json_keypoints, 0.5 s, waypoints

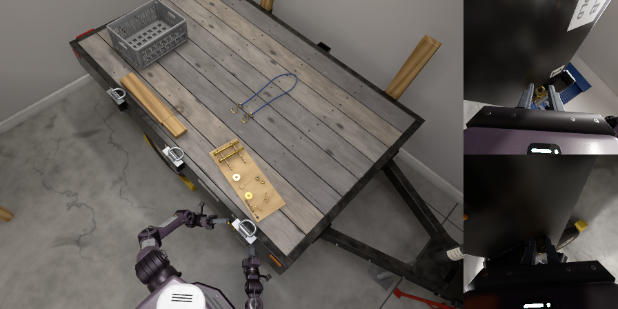R 475 83 638, 64 71 -31, -43 0 -90, 18. L 474 265 633, 58 -71 40, -57 -1 82, 29. Base. Camera 116 -71 2246, 35 33 -88, 73 -68 4
{"right": {"points": [398.0, -1.3, 674.3, 482.9, 83.4, 654.8, 466.4, 83.3, 620.2]}, "left": {"points": [405.1, 350.8, 585.0, 460.4, 265.2, 653.0, 488.6, 265.6, 612.9]}, "base": [0.0, 0.0, 0.000]}

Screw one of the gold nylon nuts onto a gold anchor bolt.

{"right": {"points": [392.6, -0.9, 659.8, 477.1, 83.8, 646.1, 471.5, 83.8, 626.6]}, "left": {"points": [386.8, 333.5, 599.7, 465.6, 258.7, 656.3, 483.5, 259.2, 610.6]}, "base": [0.2, -0.2, -0.001]}
